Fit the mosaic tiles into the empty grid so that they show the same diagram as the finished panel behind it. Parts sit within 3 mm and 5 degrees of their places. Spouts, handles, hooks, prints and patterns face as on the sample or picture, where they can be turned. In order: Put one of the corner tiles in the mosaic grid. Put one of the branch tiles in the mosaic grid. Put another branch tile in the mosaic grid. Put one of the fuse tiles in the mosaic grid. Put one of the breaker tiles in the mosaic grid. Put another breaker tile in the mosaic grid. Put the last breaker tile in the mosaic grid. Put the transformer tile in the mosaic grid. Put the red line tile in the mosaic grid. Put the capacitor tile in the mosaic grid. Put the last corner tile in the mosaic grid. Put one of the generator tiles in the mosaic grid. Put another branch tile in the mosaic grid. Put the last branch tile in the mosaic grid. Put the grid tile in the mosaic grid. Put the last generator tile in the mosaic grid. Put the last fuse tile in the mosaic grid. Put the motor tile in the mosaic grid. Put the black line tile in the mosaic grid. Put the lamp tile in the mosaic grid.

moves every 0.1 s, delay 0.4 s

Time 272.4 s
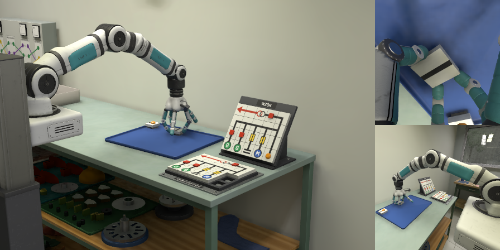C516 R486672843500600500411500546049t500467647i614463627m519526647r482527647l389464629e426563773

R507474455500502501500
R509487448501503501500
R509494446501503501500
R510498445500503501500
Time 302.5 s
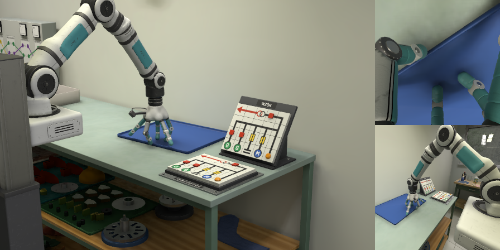C516 R465673810500600500563500577059t500465646i613463629m523531647r478531646l389464631e418535760

R500500498
R501500497
hold
hold
hold
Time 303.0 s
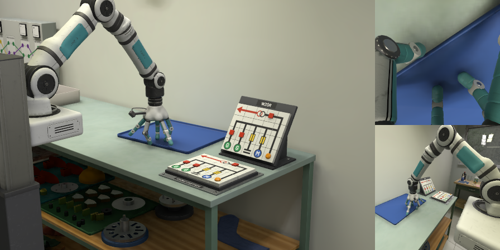C516 R465673809500600500563500577060t500462646i613463629m523531647r478531646l389464631e418535760

R500491499t500497500m502502500r498503500
R500481499t500493500m504505500r496506500
R500467498
R500456498m502503500
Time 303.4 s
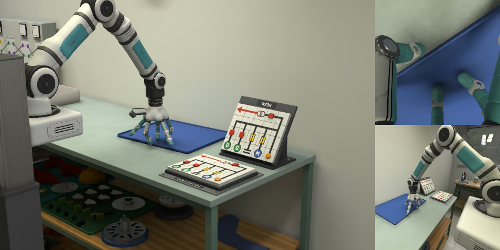C516 R465674809500600500563500577061t500462646i613463629m523531647r478531646l389464631e418535759

R500448499r499501500
R500447499
R500448499
R500452499
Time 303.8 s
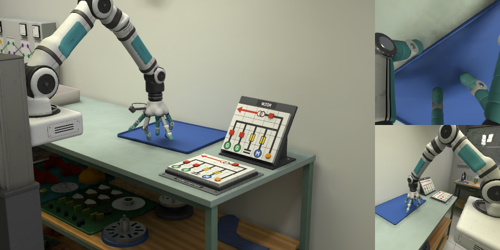C516 R465666809500600500563500577071t500456646i613463629m526535647r475535647l389464631e415531757

R500463499
R500477499
R500489499
hold
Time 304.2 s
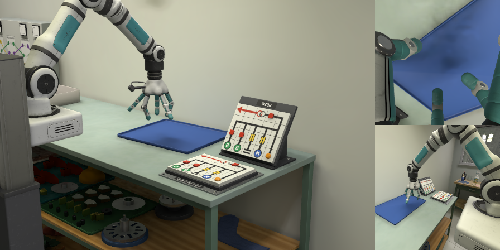C516 R465644809501600500563500577074t500455646i613463629m526536647r474536647l389464631e408521749

hold
hold
hold
hold
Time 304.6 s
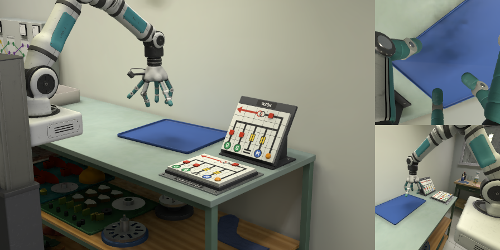C516 R465633809500600500563500577074t500455646i613463629m526536647r474536647l389464631e405517745

hold
hold
hold
hold
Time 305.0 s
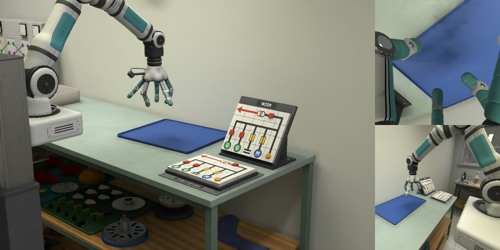C516 R465633809500600500563500577074t500455646i613463629m526536647r474536647l389464631e405517745

hold
hold
hold
hold
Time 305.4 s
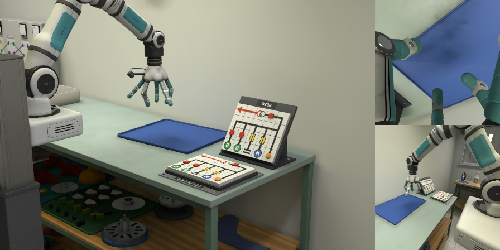C516 R465633809500600500563500577074t500455646i613463629m526536647r474536647l389464631e405517745

done
